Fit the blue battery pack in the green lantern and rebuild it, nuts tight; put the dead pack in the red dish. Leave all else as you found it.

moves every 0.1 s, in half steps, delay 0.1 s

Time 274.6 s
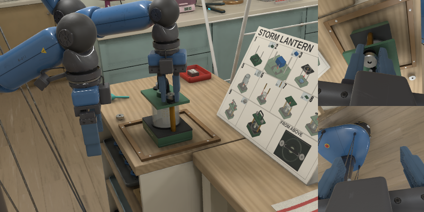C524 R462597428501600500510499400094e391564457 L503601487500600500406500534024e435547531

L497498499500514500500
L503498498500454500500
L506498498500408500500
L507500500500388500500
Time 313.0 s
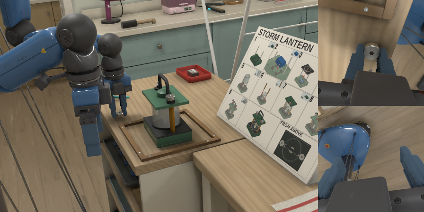C524 R462597428501600500510499400094e391564457 L461629535500600500406500465024e386564562

L500458500
L500474500
L500486500
hold
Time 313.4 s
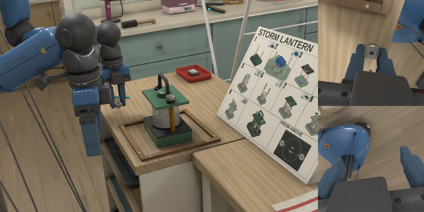C524 R462597428501600500510499400094e391564457 L460623535500600500406500465024e385564562

hold
hold
L508490494500494500500
L517480489500486500500
L528468484500478500500
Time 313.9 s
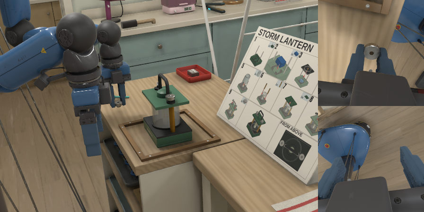C524 R462597428501600500510499400094e391564457 L462621534500600500407500462024e387564561

L537456480500470500500
L542452476500468500500
L541452475500468500500
L539452476500466500500
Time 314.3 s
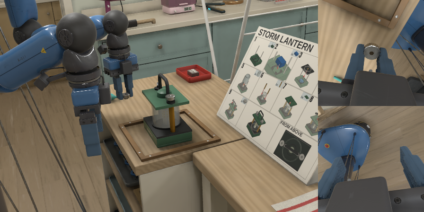C524 R462597428501600500510499400094e390564457 L469613530500600500416500445024e395564558

L540450477500466500500
L540452477500468500500
L541454475500468500500
L541460475498466501500
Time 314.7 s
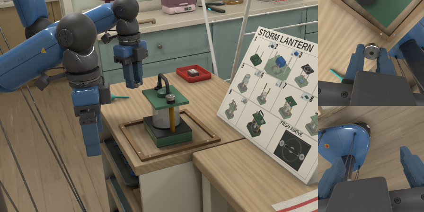C524 R462597428501600500510499400094e390564457 L479601524500600501436500424024e409562552

L540466477498466501500
L540470477500468500500
L537474477500470500500
L531480481499474498500
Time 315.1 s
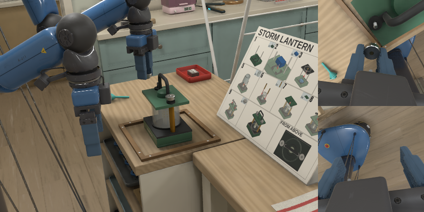C524 R462597428501600500510499400094e390564457 L488594519500600500457500410024e419559548

L523488487499482498500
L510494493499492498500
hold
L500500500500500500500
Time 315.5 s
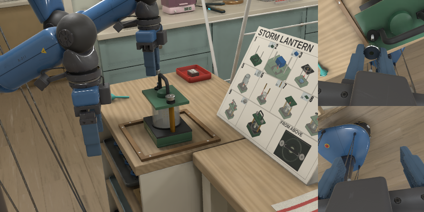C524 R462597428501600500510499400094e391564457 L492591516500600500468500405024e422558547

L500500500
hold
L500502500
L500506500
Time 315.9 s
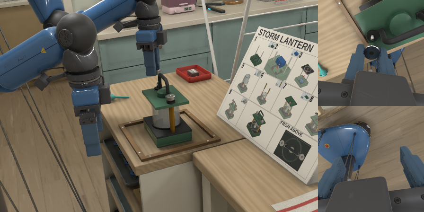C524 R462597428501600500510499400094e391564457 L492592516500600500468500405024e422558546

L500508500500502500500
L500508500500504500500
L502508499
L502508499500502500500
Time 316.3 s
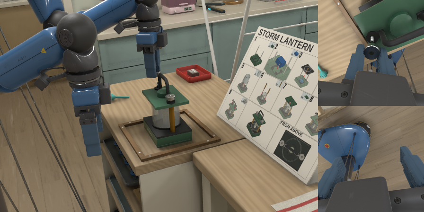C524 R462597428501600500510499400094e391564457 L492594516500600500466500406024e422558547

L502508499500504500500
L502508499
L502508499502502499500
L502508499502502499500
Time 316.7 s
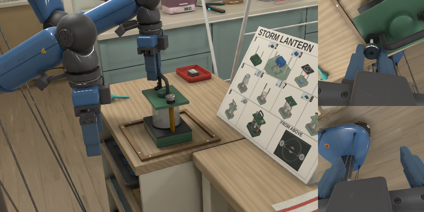C524 R462597428501600500510499400094e391564457 L493596516500600500464500407024e422558546

L500510500500502500500
L501510502
L501510502
L500508500
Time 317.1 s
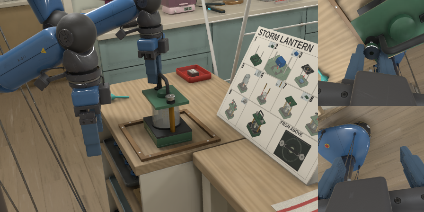C524 R462597428501600500510499400094e391564457 L493598516500600500463500407024e422558547

L500510500
L500510500
L500508500
L500506500
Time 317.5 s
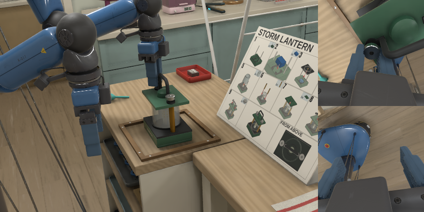C524 R462597428501600500510499400094e390564457 L493600516500600500463500407024e421558547

L500504500
hold
hold
L502500503500550500500
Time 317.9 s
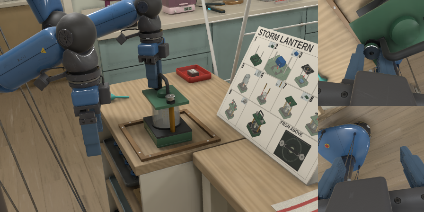C524 R462597428501600500510499400094e391564457 L493601516500600500463500407024e421558547

L505500507500598500500
L506500505500614500500
L508500504500616500500
L508500502500616500500
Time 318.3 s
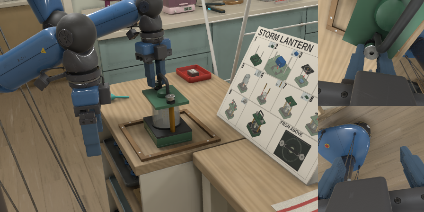C524 R462597428501600500510499400094e391564457 L494601517500600500407500463024e422558547

L510500500500616500500
L509500499500616500500
L509500499500608500511
L506500498500566500500
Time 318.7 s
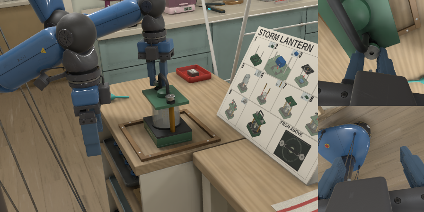C524 R462597428501600500510499400094e390564457 L496601517500600500412500547024e423557547

L502500499502512499500
L498500501502452499500
L492500503500408500500
L491500501500388500500
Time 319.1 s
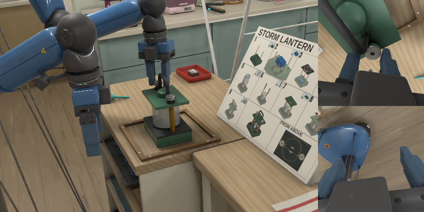C524 R462597428501600500510499400094e391564457 L495601517500600500402500521035e423558547

L491500501500384500500
L492500498500384500500
L492500496500384500500
L494500495500384500500
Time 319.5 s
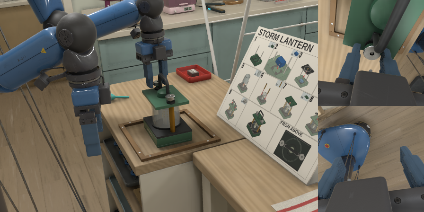C524 R462597428501600500510499400094e391564457 L494601517500600501415500447035e422558547

L495500493499392498480
L498500497499434498500
L500498500500488500500
L502498503499546503500
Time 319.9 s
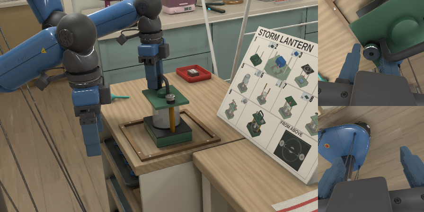C524 R462597428501600500510499400094e391564457 L493601516500600501460501408025e421558547

L505500507500592500500
L506500505500612500500
L506500505500616500500
L508500504500616500500
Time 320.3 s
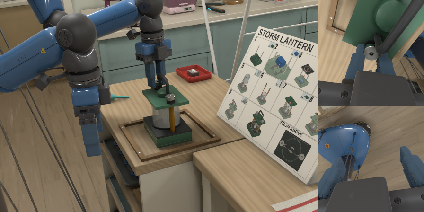C524 R462597428501600500510499400094e390564457 L494601517500600500407500463023e422558547

L509500503500616500500
L510500500500616500500
L509500499500606500511
L507500500500566500500
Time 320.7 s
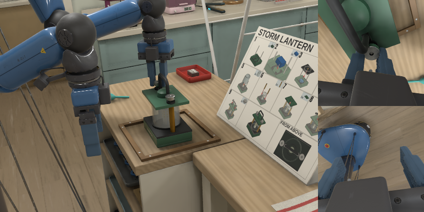C524 R462597428501600500510499400094e390564457 L496601517500600500412500547023e423557547

L504500502502514499500
L499500503502452499500
L495500503500406500500
L491500501500388500500
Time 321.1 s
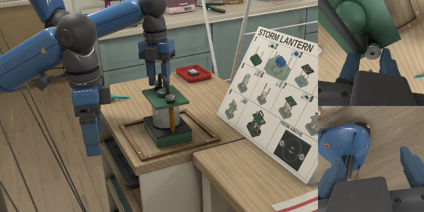C524 R462597428501600500510499400094e391564457 L496601517500600500402500521034e423557547

L490500500500384500500
L491500497500384500500
L492498496500384500500
L494498495500384500500
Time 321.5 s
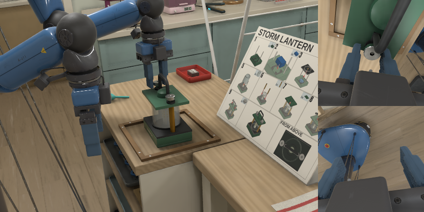C524 R462597428501600500510499400094e391564457 L494601517500600500422500437034e422558547

L495500493500394500480
L498500497500434500500
L500500500500486500500
L502500503500546500500
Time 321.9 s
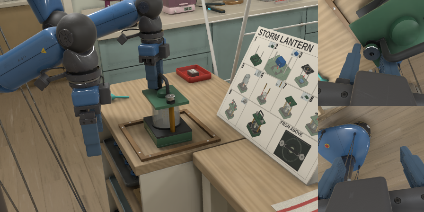C524 R462597428501600500510499400094e391564457 L493601516500600500461500408025e421558547

L503500505500594500500
L505500507500612500500
L506500505500614500500
L508500504500616500500
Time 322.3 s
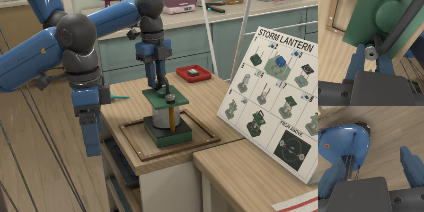C524 R462597428501600500510499400094e390564457 L494601517500600500407500463023e422558547

L509500503500616500500
L510500500500616500500
L510500500500608500512
L507498500500566500500
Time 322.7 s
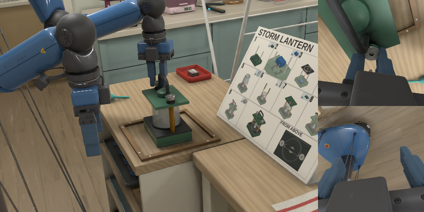C524 R462597428501600500510499400094e390564457 L496601517500600500412500547023e423557547

L504498502500512500500
L499500503500454500500
L492500503500408500500
L489500502500388500500
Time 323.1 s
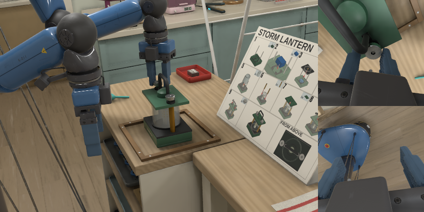C524 R462597428501600500510499400094e391564457 L496601518500600500402500522035e423557547

L490500500500384500500
L491500497500384500500
L492500496500384500500
L494500495500384500500
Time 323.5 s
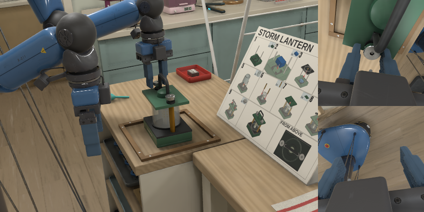C524 R462597428501600500510499400094e391564457 L494601517500600500422500437035e421558547

L495498493500394500480
L498498497500434500500
L500500500500486500500
L502500503500546500500
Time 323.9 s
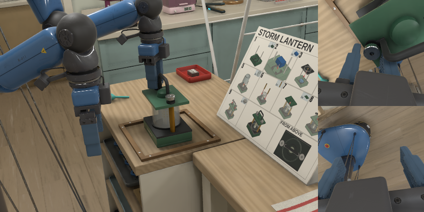C524 R462597428501600500510499400094e391564457 L493601516500600500461500408031e421558547

L503500505500592500500
L506500505500612500500
L508500504500616500500
L509500503500616500500
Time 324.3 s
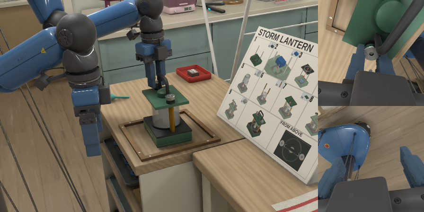C524 R462597428501600500510499400094e390564457 L494601517500600500407500463023e422558547

L509500503500616500500
L510500500500616500500
L510500500500608500500
L507500500500566500500
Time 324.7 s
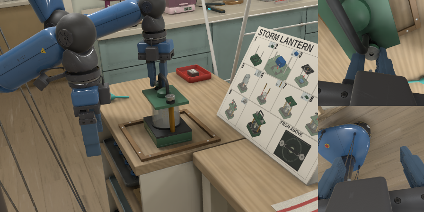C524 R462597428501600500510499400094e390564457 L496601517500600500412500547023e423557547

L504500499500522500500
L503500501
hold
L500500500500500500500
hold
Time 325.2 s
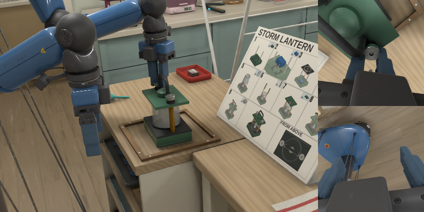C524 R462597428501600500510499400094e390564457 L496601517500600500417500556023e423557547

hold
hold
L500500500500500500500
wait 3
L500500500500500500512
L503500501500498500500
L503500501500488500500
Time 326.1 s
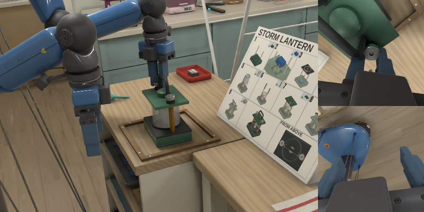C524 R462597428501600500510499400094e391564457 L496601517500600500417500556024e423557547

L499500503500448500500
L495498503500408500500
L492498503500390500500
L490500500500384500500
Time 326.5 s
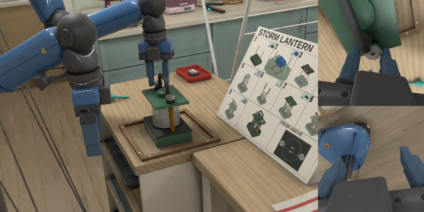C524 R462597428501600500510499400094e391564457 L495601518500600500400500500035e422558547

L489500498500384500500
L491498497500384500500
L494500495500384500500
L495500493500392500480
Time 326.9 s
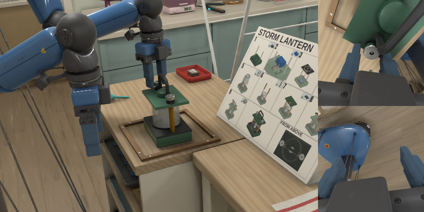C524 R462597428501600500510499400094e391564457 L493601517500600500438500422035e421558547

L498500497500436500500
L500500500500488500500
L502500503500546500500
L503498505500592500500
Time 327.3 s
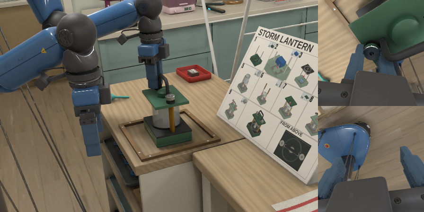C524 R462597428501600500510499400094e391564457 L493601517500600500448500415024e421558547

L506498505500612500500
L508498504500614500500
L509498503500616500500
L510498500500616500500
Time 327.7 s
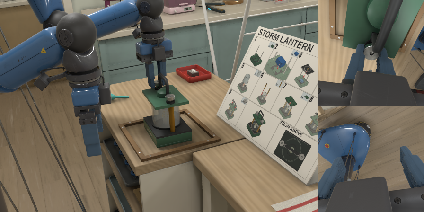C524 R462597428501600500510499400094e391564457 L494601517500600500404500474024e422558547

L510498500500616500500
L509498499500608500511
L506498498500566500500
L502498499500512500500
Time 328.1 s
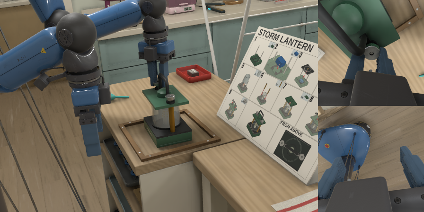C524 R462597428501600500510499400094e390564457 L496601517500600500416500554028e423557547

L497500502500452500500
L492500503500408500500
L491500501500390500500
L490500500500384500500
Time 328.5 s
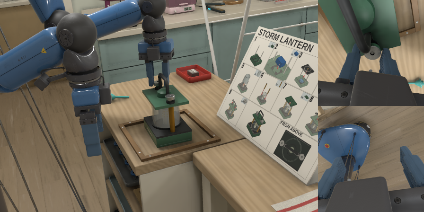C524 R462597428501600500510499400094e391564457 L495601517500600500400500500035e423558547

L492500498500384500500
L493500497500384500500
L494500495500384500500
L495500493500394500480
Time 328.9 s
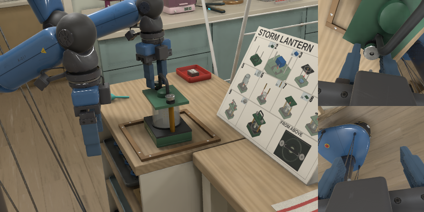C524 R462597428501600500510499400094e391564457 L493601517500600500438500422035e421558547

L497498495500434500500
L499498498500486500500
L502500503500546500500
L503500505500592500500
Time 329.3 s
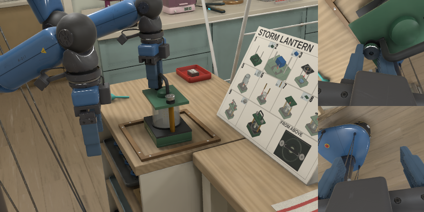C524 R462597428501600500510499400094e391564457 L493601517500600501449501414024e421558547

L506500505500612500500
L508500504498616501500
L508500502498616501500
L508500502500616500500
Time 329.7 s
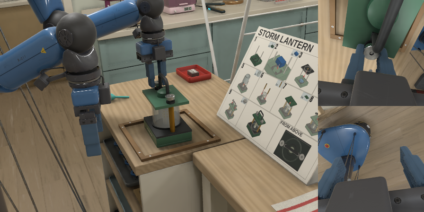C524 R462597428501600500510499400094e390564457 L495601518500600500401500484024e422558547

L509500499500616500500
L509500499500608500511
L506500498500566500500
L503500501500512500500
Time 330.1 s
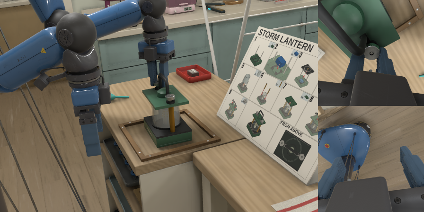C524 R462597428501600500510499400094e390564457 L496601517500600500416500554024e423557547

L498500501500454500500
L495500503500408500500
L491500501500388500500
L490500500500384500500
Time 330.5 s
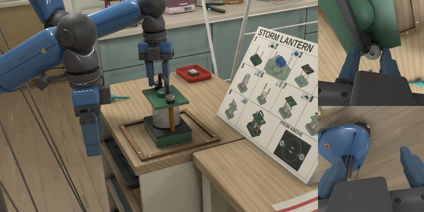C524 R462597428501600500510499400094e391564457 L495601518500600500400500500035e422558547

L492500498500384500500
L492498496500384500500
L494498495500384500500
L495500493500392500480
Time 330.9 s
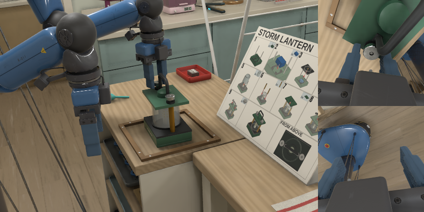C524 R462597428501600500510499400094e391564457 L493601517500600500437500422035e421558547

L498500497500434500500
L500500500500486500500
L502500503500546500500
L503500505500594500500
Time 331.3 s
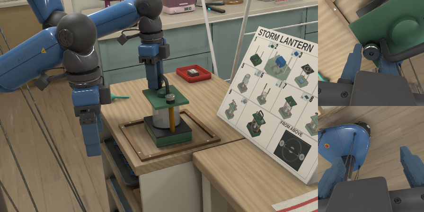C524 R462597428501600500510499400094e391564457 L493601517500600501449500414025e421558547

L505500507500612500500
L506500505500614500500
L508500504501616502500
L508500502501616502500
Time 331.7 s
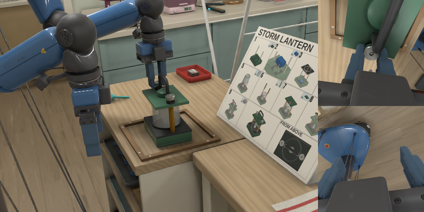C524 R462597428501600500510499400094e390564457 L495601517500600501401500485024e422558547

L509500499500616500500
L509500499500608500511
L506500498501566502500
L503500501500514500500
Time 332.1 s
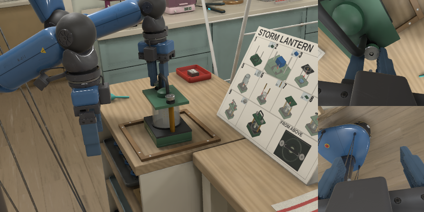C524 R462597428501600500510499400094e390564457 L496601517500600501416500554028e423557547

L498500501500454500500
L492500503500406500500
L489498502500388500500
L490498500500386500500
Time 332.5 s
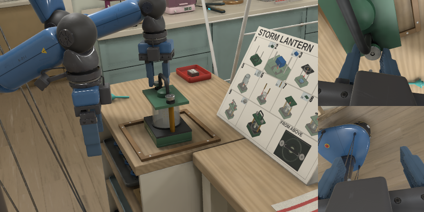C524 R462597428501600500510499400094e391564457 L495601518500600501400500500035e422558547

L492500498500384500500
L493500497500384500500
L494500495499384498500
L495500493499392498480
